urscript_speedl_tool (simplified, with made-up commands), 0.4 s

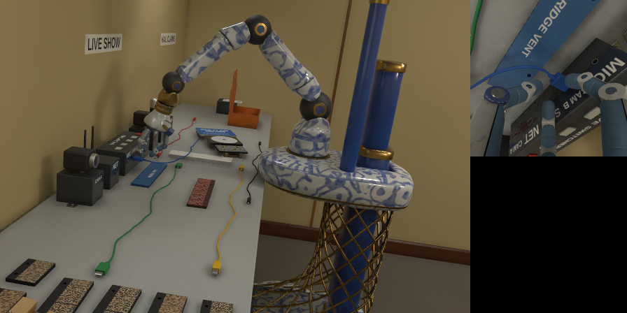R -248 441 1520, -28 96 3, -96 -28 -8, 32, tips 0 -18 147, 28 16 147, -20 11 146. Base. Camera 508, 3 27 96, 99 -12 0

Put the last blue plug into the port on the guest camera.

speedl(in_tool([-0.191, -0.071, -0.061, -0.07, -0.23, 0.62]), a=5)
rq_move(197)
set_thumb([0.000, 0.000, 0.000])
set_index([0.000, 0.000, 0.000])
set_middle([0.000, 0.000, 0.000])
set_base([0.000, 0.000, 0.000])
